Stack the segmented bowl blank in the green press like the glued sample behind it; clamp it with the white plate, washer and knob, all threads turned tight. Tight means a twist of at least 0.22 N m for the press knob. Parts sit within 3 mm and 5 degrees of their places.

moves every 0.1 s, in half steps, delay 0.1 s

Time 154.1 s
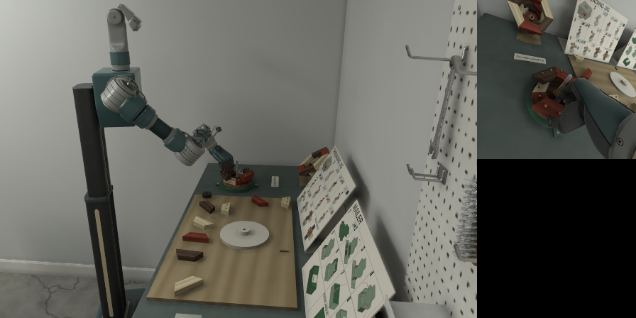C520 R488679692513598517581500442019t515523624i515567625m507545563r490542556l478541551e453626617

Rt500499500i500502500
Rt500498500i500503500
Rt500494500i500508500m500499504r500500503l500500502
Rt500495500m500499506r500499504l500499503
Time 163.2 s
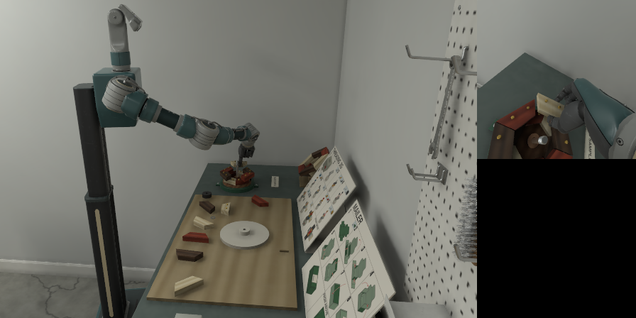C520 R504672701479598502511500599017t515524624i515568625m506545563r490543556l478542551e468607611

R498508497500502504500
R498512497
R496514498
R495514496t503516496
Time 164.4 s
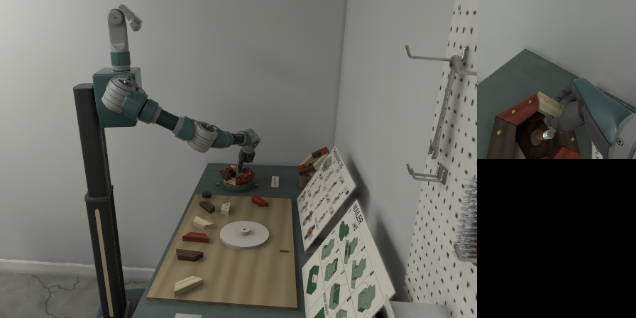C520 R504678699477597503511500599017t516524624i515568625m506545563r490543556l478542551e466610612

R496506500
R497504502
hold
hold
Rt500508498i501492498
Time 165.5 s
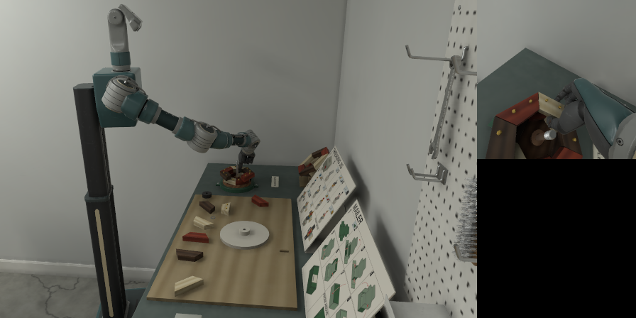C520 R504679700477597503511500599021t515521624i515570625m506545563r490543556l478542551e465611613

Rm500500506r500499504
Rt500497500m500500506r500498507l501498506
Rm500500506
R500492500500498500500m500499505r500501503l500500503
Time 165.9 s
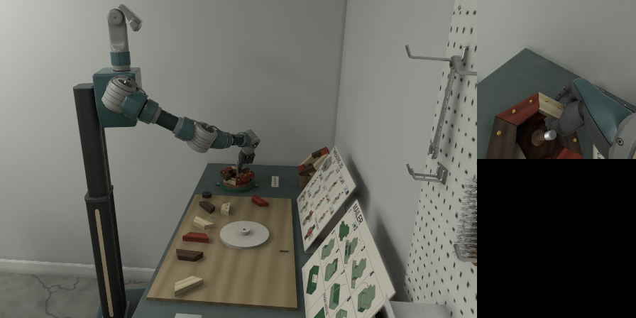C520 R504679700477597503511500599029t515516624i515577625m506545569r490541562l478540556e465611613

R504478502499496498500r500500502l500500502
R504460500500492496500r500500502
R503444493501486494500m500500501e518470487
R500438481500478493500l501500501
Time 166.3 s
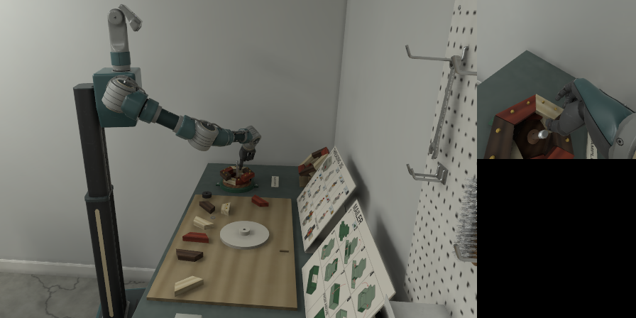C520 R505673699479598502507500600029t515517624i515577625m506544574r490541565l478539558e467609613

R493440469500472488500r500499501
R487446463502468487500
R485454460502466487500
R486464462502466487500
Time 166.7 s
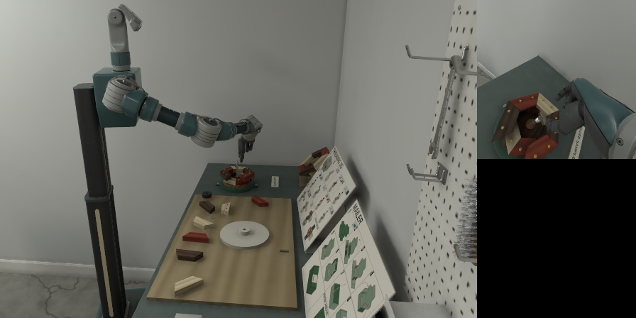C520 R504661692488599499485499599029t515517624i515577625m506544574r490540566l479539559e470602605

R488472462502466487500
R486482462503466489500
R485488460504466488500
R485494460505466490500e500494469
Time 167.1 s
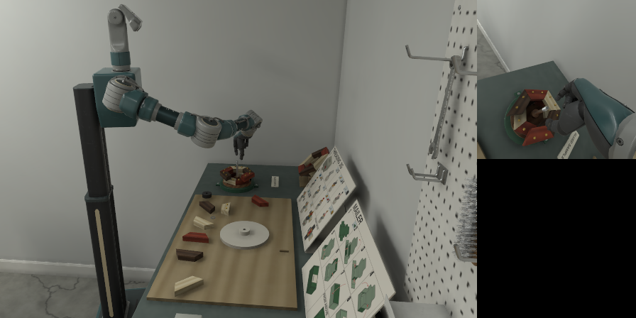C520 R502656684498600499460500592029t515517624i515577625m506544574r490540566l479539559e471600597

R486498459505466490500
R486504459505466490500
R485508457506466491500
R486514455508466490500
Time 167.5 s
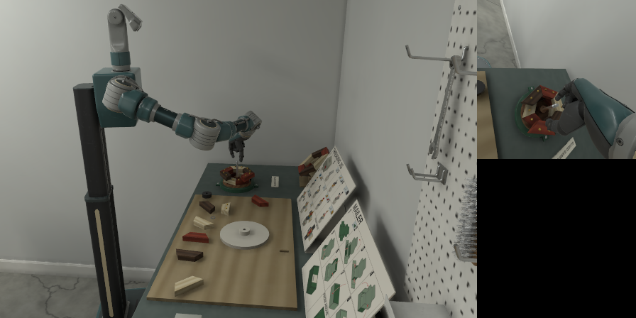C520 R499656674505600505438500578029t515517624i515577625m506544574r490540566l479539559e471600589

R486518455508466490500
R485522453509466492500
R486524455509468492500
R487524452509468492500
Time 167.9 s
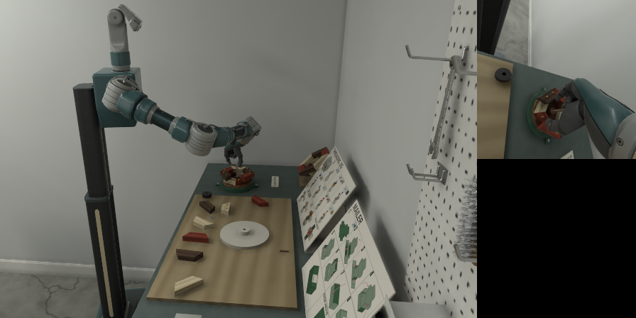C520 R497660664510599514420500560029t515517624i515577625m506544574r490540566l479539559e468603582

R486526450510466494500
R487528449511466495500
R486528447511466495500e488504472
R485530441511466495500
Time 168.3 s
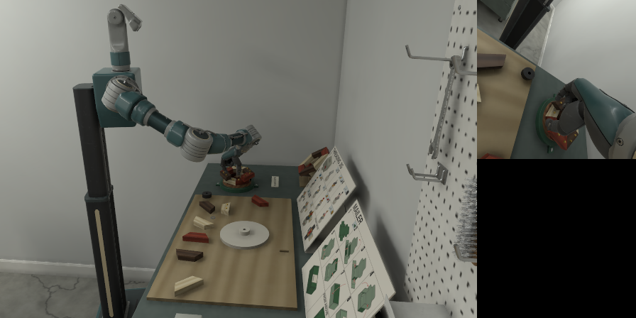C520 R494666653510596525407499538029t515517624i515577625m506544574r490540566l479539559e464606575

R481536432510468496500
R481538427508472497500
R483536431508476497500
R485530446506480499500
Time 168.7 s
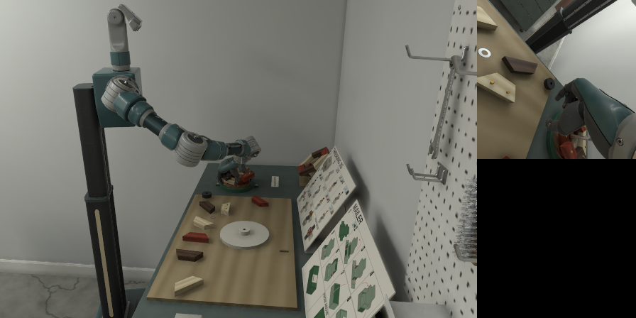C520 R490673639505594534401500516029t515517624i515577625m506544574r490540566l479539559e460607567

R490520464504486500500
R494512483
R497504495500498500500
hold
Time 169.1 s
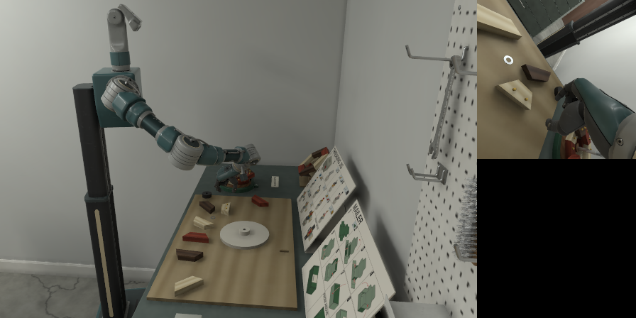C520 R488677632503592538400500508029t515517624i515577625m506544574r490540566l479539559e457608563

hold
B500499500
B499493500
B497481501
B495470501
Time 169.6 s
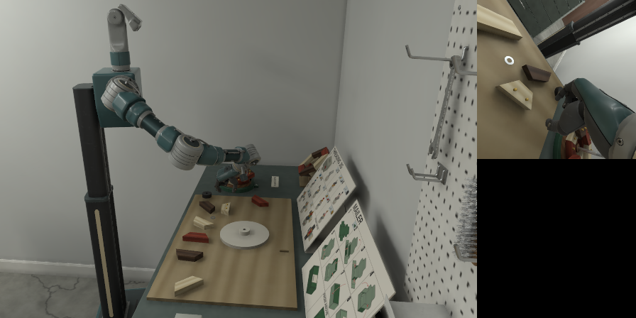C520 R488677631503593538400500507029t515517624i515577625m506544574r490540566l479539559e457608562

B494464501
R497500495 B494466500
B495473500
B498486500
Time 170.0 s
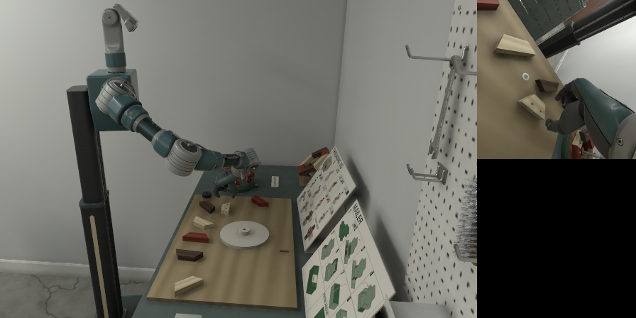C520 R488677616502592538400500507029t515517624i515577625m506544574r490540566l479539559e456608548

hold
hold
hold
hold
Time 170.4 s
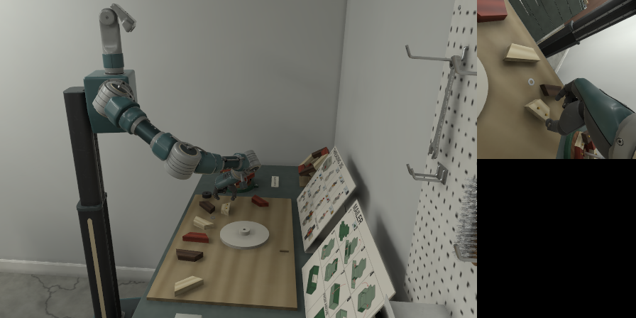C520 R488677614502593538400500507029t515517624i515577625m506544574r490540566l479539559e457608545

hold
hold
hold
hold
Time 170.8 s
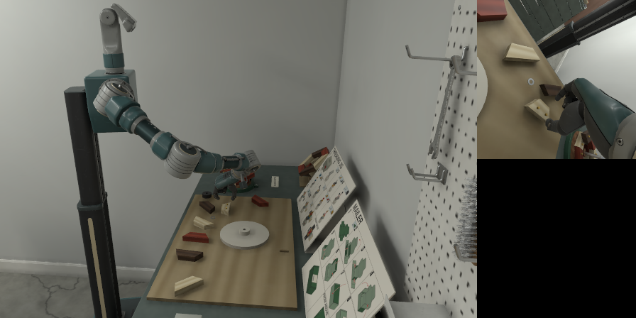C520 R488677613502593538400500507029t515517624i515577625m506544574r490540566l479539559e456608544

hold
R498500501
R497508499
R496518500
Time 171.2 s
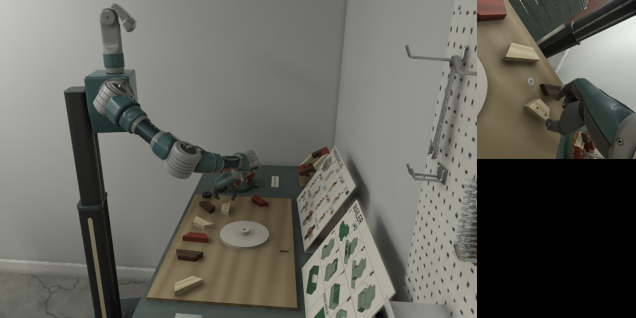C520 R488677613502593538400500507029t515517624i515577625m506544574r490540566l479539559e456608545

R497524502
R498522501
R498512501
hold
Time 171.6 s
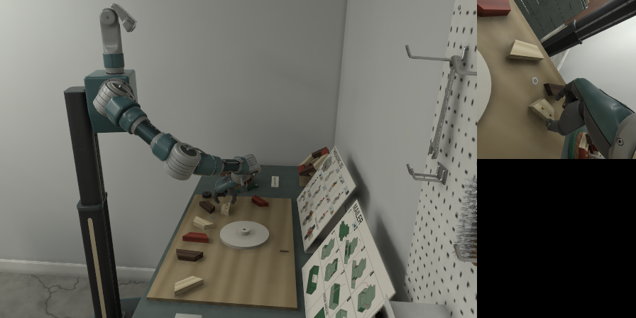C520 R488682613502593538400500507029t515517624i515577625m506544574r490540566l479539559e456610546

hold
R497514502499500498500t500503500i500498500
R497526502t500505500i500495500
R497528502
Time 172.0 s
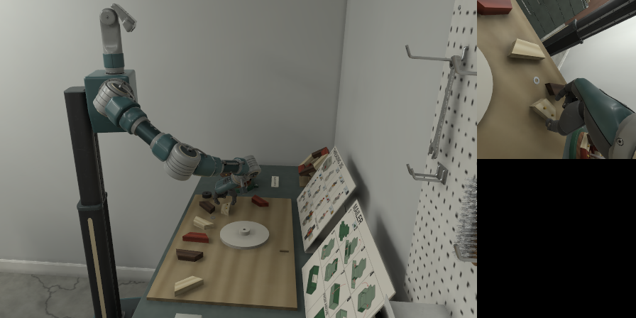C520 R488684613503593538400500507028t515517624i515577625m506544574r490540566l479539559e456611546

R498522501t500504500i500496500
R497514499t500504500i500496500
R497506499i500496500
R498502501t500504500i500496500
